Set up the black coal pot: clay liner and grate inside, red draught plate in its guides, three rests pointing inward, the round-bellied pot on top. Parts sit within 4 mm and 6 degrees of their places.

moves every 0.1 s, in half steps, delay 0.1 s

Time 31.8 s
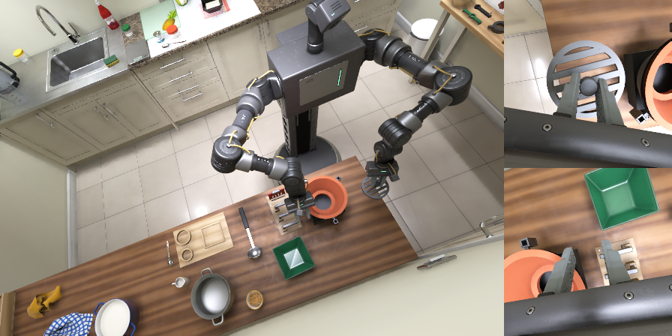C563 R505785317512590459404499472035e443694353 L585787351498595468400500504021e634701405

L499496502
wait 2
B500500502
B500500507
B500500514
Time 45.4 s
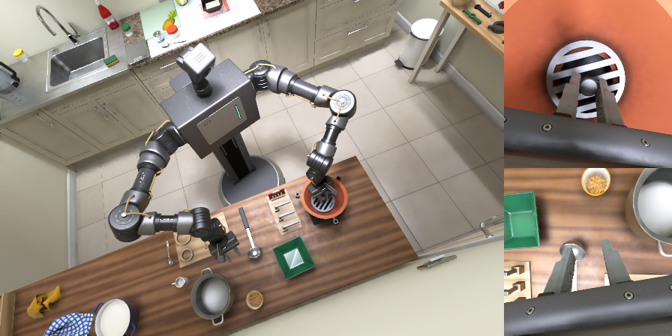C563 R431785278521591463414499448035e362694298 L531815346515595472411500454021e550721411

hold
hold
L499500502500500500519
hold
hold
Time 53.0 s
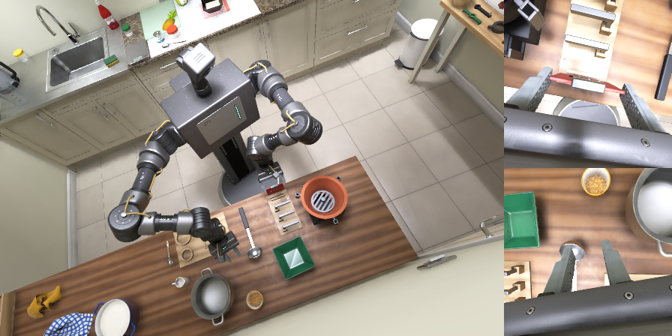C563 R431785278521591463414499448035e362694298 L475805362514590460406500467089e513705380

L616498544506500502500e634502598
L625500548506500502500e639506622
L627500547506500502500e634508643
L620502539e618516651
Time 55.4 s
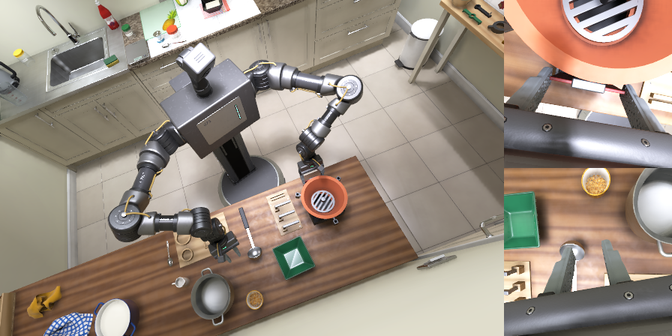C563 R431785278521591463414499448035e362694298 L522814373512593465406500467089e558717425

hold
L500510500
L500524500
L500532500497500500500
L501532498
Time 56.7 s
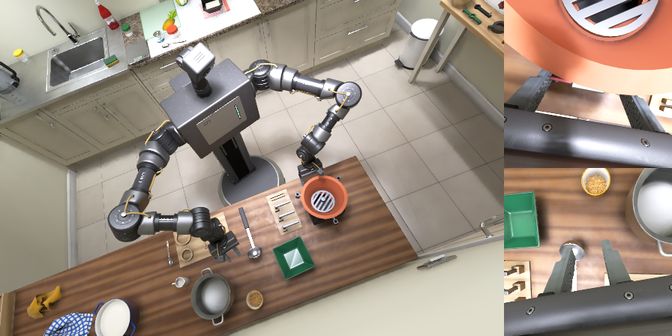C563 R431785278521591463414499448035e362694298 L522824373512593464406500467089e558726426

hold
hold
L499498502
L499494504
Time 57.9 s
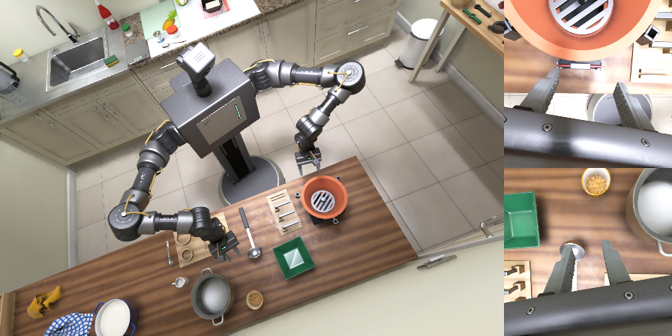C563 R431785279521591463414499448035e362694298 L516797375506594467401502490068e557702428

L413496398510574503500e448500408
L415506402508574503500e447510413
L416508405502574504500e441516414
L416512405499574504500e437520416
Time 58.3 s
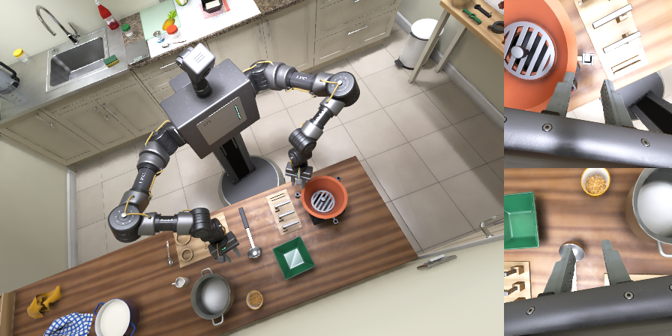C563 R431785278521591464414499448035e362694298 L500794356491597476408501538036e547700411

L417526406497572508500e434528421
L421548408494572508500
L437580427494566508500
L456604448493558507500
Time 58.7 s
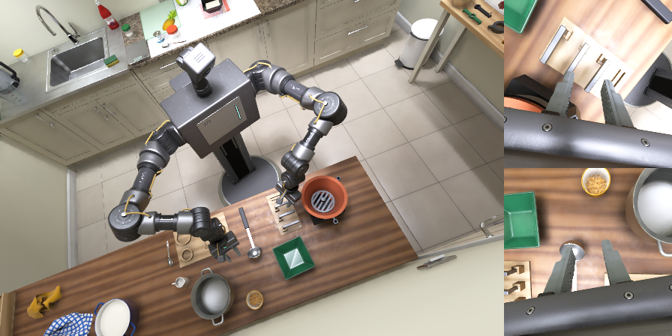C563 R431785278521591463414499448035e362695298 L484799338476596483438498578036e533705394

L479608475493542507500
L493594493494526505500
L500574503496512502500
L500556503
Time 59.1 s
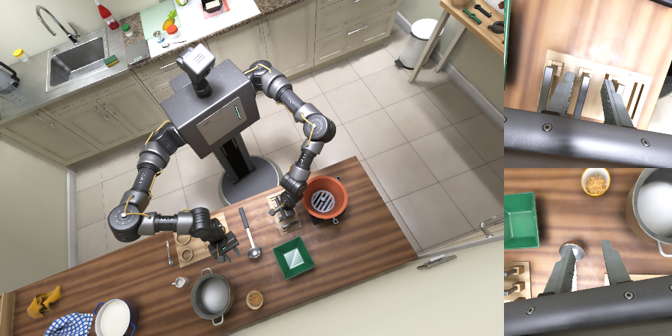C563 R431785278521591463414499448035e362694298 L477819330467594489465499594036e526721386

L502530501
hold
hold
hold
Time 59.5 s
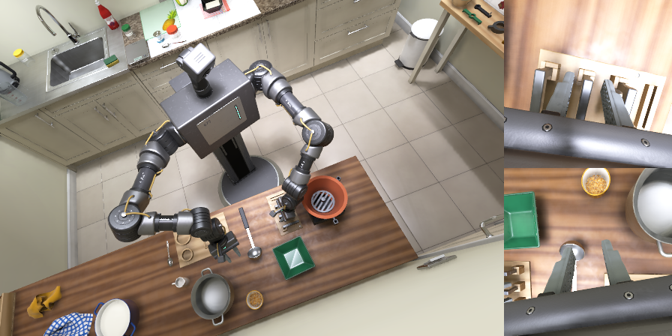C563 R431785278521591463414499448035e362694298 L477826331467594488467500594036e524726385

hold
hold
L498502499
L500502497500500500464
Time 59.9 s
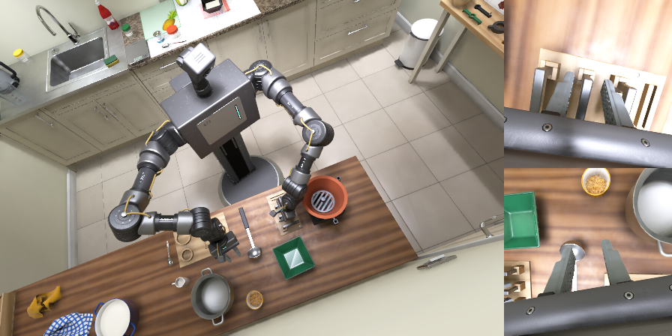C563 R431785278521591463414499448035e362694298 L477826331467594488467500594036e525726386

hold
hold
hold
hold
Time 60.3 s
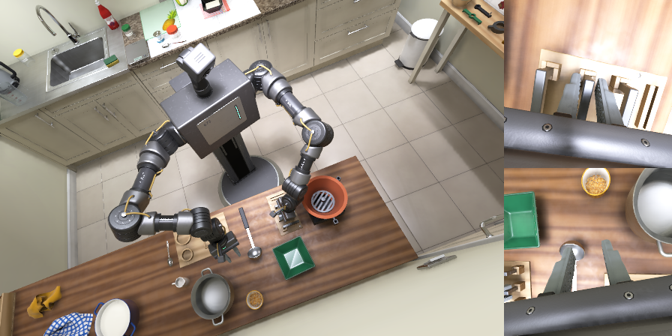C563 R431785278521591463414499448035e362694298 L477827330467594488467500594014e524726385

hold
L500498500
L500484500
L502466501
L502444501
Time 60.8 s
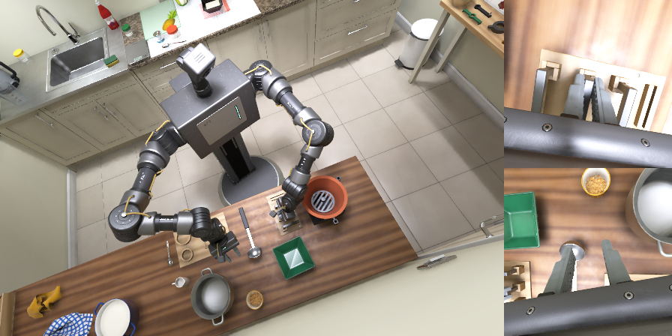C563 R431785278521591463414499448035e362694298 L477825330467594488467500594011e524726385

L500434503
L502436501
L500450500
L500472500
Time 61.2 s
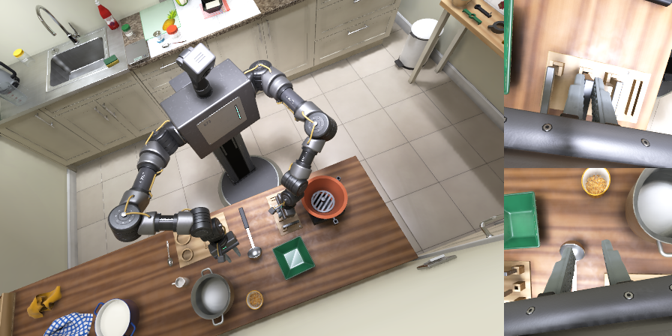C563 R431785278521591463414499448035e362694298 L478813331467594488467500594011e527717387

hold
hold
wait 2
L503464500502490497500
L508428499505474496500
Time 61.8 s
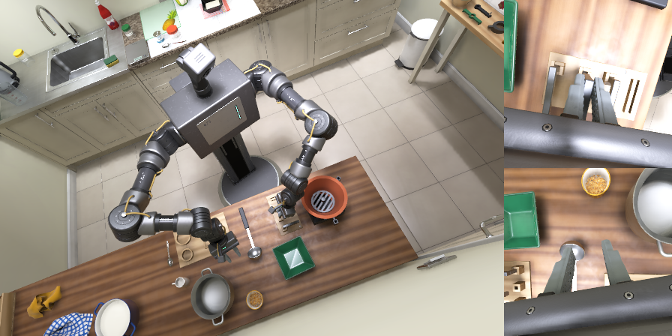C563 R431785278521591463414499448035e362694298 L478811331467594488467500594011e527715387

L530400492507456493500
L557402489510442493500
L586416483509432491500
L604440479509428491500
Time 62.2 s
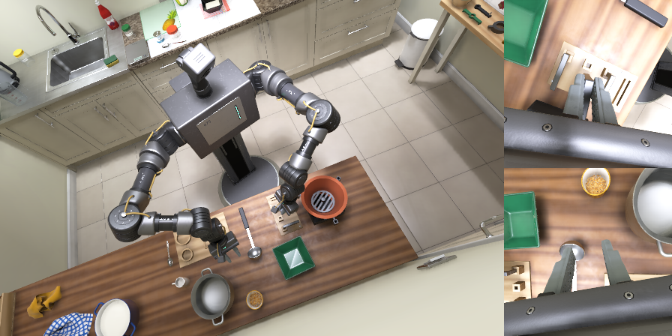C563 R431785278521591463414499448035e362694298 L483795329475596485443498582011e529704391

L610462478505428494500e516472522
L611470476502426494500
L612472477499426494500
L610472478498426496500
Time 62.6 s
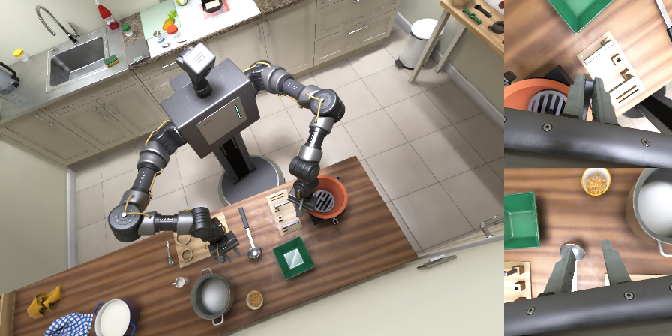C563 R431785278521591463414499448035e362694298 L505785325488597479410498544011e532698395

L618476476495426496500
L624484475492428497500
L615512477491436499500
L596540480491446499500
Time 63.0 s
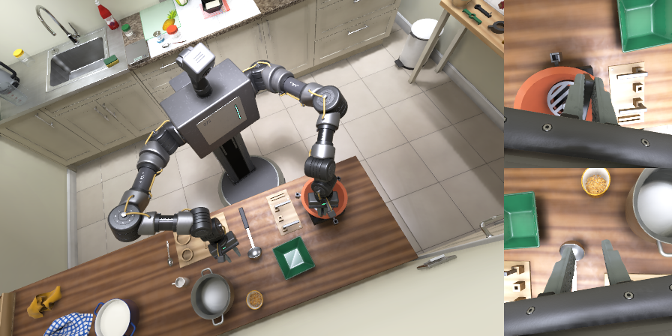C563 R431785278521591463414499448035e362694298 L528780320502597474400500494011e535698398

L560556489494466498500
L521552495497484498500
L500534500
hold
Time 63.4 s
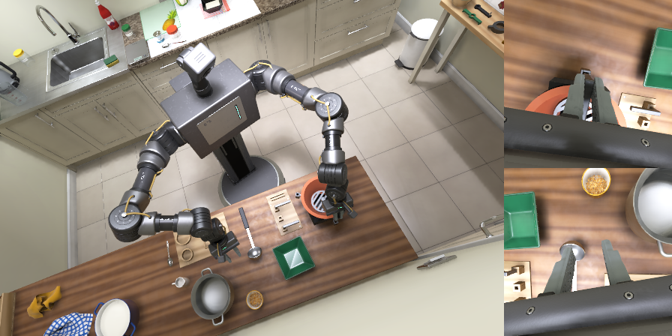C563 R431785278521591463414499448035e362694298 L541789317510595471405500468011e536706397

hold
hold
hold
L500504500499498502500
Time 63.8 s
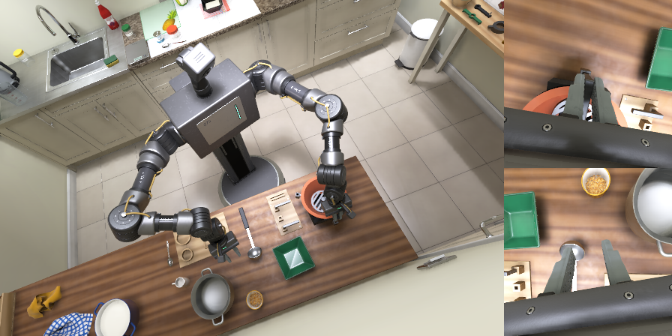C563 R431785278521591463414499448035e362694298 L541791318510595471405501468011e537708396

L502510501
L500514503
L500514503
L499516502
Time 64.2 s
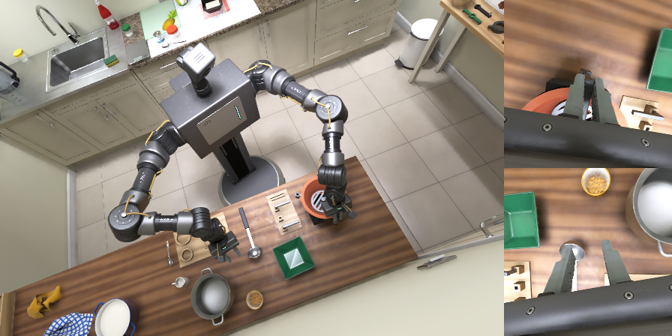C563 R431785278521591463414499448035e362694298 L541793318510595471406500467011e537709397

L500516500
hold
L500502500
hold
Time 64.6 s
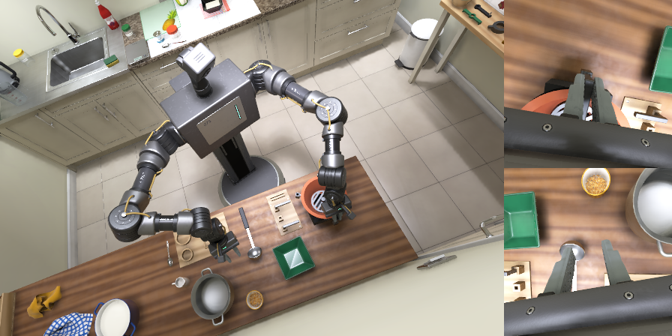C563 R431785278521591463414499448035e362694298 L541796318510595471406500467011e537711396

hold
L500510500
L499520502
L499526502
L500524500
L500518500
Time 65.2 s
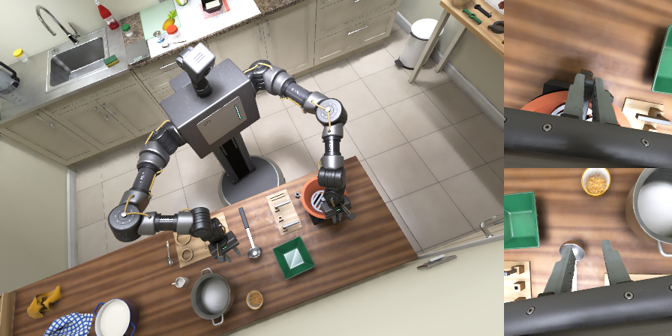C563 R431785278521591463414499448035e362694298 L541799318510595471406500467011e537713396

L500514500
hold
L500504500500500500521
hold
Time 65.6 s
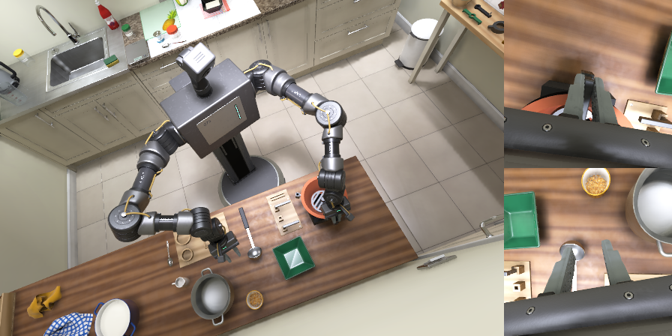C563 R431785278521591463414499448035e362694298 L541802318510595471406500467011e537715396

hold
hold
hold
hold
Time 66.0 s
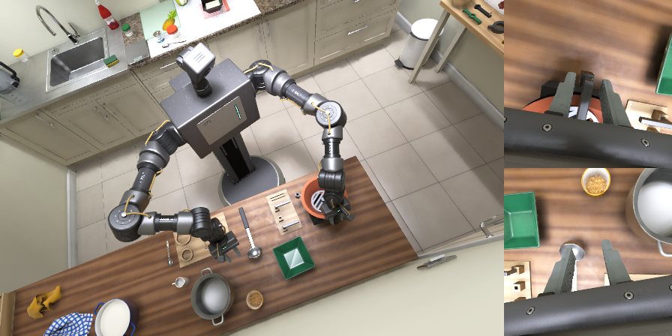C563 R431785278521591463414499448035e362694298 L541803318510595471406500467032e537715396

L498494503
L493470510
L482446522500502500504
L444438536503516500500
